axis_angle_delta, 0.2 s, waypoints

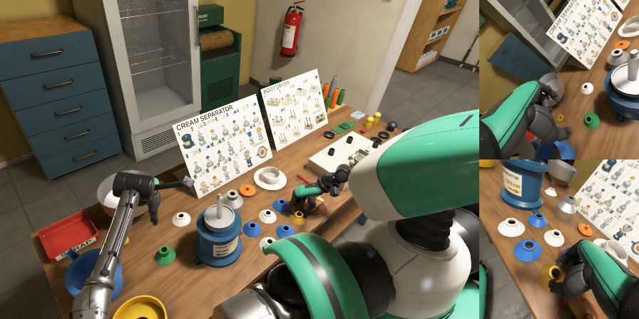R 477 -103 755, -20 17 -97, 65 76 0, 17, tips 15 23 124, 15 66 125, 7 44 71, -10 40 63, -21 39 57. L 459 394 980, 0 0 -100, -99 14 0, 36, tips 15 -11 125, 15 -82 125, 6 -43 74, -10 -40 66, -22 -39 60. Camera -80 401 1586, 70 -31 -64, -36 -93 6

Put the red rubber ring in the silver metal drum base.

right position: -0.1 -0.1 -0.1; rotation: -0.52 0.79 0.33 0.2; gripper: 0.2; thumb: 0.0 0.5 -0.1; index: 0.1 -0.6 -0.1; middle: 0.0 0.0 -0.2; ring: 0.0 0.0 -0.2; little: 0.0 0.0 -0.2
left position: 0.0 0.0 0.0; gripper: 3.7; thumb: 0.0 0.0 0.0; index: 0.0 0.0 0.0; middle: 0.0 0.0 0.0; ring: 0.0 0.0 0.0; little: 0.0 0.0 0.0
